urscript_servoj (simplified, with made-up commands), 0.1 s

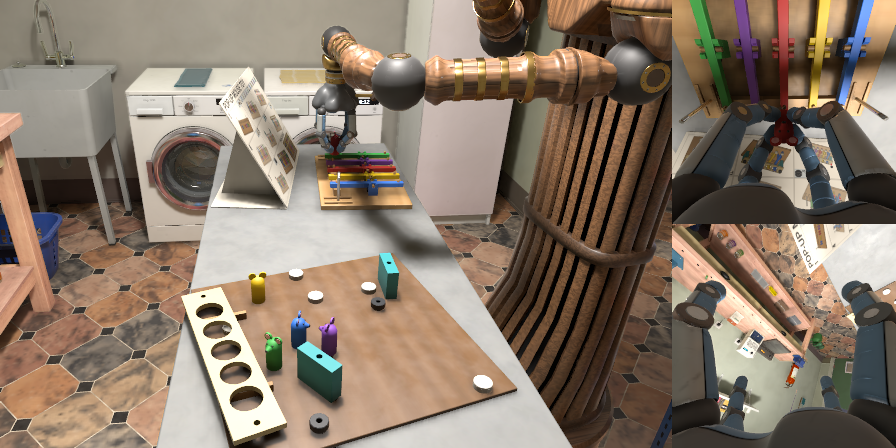R joints -50 115 59 88 -90 -96 -133, 773 -207 614, 57 3 -82, -1 100 3, 195, tips 0 -110 179, 109 0 179, 0 109 179, -109 0 179. L joints -12 85 -87 81 85 -93 38, 531 -305 116, 0 1 -100, -57 82 1, 19, tips 0 19 177, 20 0 177, 0 -19 177, -19 0 177. Torso joints 305. Base. Camera 897 1077 611, -23 -85 -46, -97 25 3
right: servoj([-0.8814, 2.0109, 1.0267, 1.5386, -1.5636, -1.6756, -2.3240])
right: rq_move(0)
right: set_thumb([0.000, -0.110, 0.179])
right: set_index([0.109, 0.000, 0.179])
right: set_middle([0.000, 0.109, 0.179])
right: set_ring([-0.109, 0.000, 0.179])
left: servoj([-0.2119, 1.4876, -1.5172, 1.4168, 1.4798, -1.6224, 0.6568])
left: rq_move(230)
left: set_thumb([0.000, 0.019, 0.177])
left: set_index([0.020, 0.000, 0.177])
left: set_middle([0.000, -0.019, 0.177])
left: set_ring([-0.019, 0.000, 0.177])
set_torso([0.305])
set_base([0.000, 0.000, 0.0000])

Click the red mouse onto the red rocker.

left: servoj([-0.2108, 1.4784, -1.5223, 1.4221, 1.4641, -1.6093, 0.6612])
left: rq_move(249)
left: set_thumb([0.000, -0.002, 0.164])
left: set_index([-0.011, 0.000, 0.155])
left: set_middle([0.000, 0.012, 0.155])
left: set_ring([0.013, 0.000, 0.155])
